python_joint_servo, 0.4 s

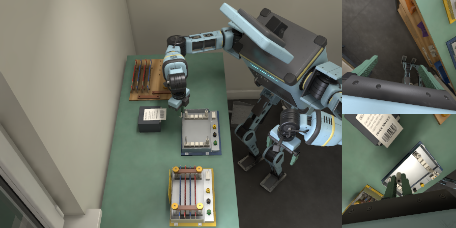R joints 125 31 -82 87 93 -101 132, 562 -163 161, -1 0 -100, -97 -26 1, 14. L joints 141 65 -92 118 106 -101 54, 429 316 201, -1 0 -100, 0 -100 0, 110. Torso joints 355. Base. Camera 1243 714 1445, -38 -53 -76, -76 64 -7
right.servo_j([2.179, 0.542, -1.427, 1.518, 1.632, -1.761, 2.297])
right.gripper.move(0.014)
left.servo_j([2.465, 1.140, -1.601, 2.052, 1.851, -1.762, 0.939])
left.gripper.move(0.110)
torso.move(0.355)
base.move(0.000, 0.000, 0.000)

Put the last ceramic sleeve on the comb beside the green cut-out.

right.servo_j([2.177, 0.288, -1.465, 1.223, 1.600, -1.713, 2.203])
right.gripper.move(0.000)
left.servo_j([2.464, 1.139, -1.601, 2.052, 1.850, -1.760, 0.940])
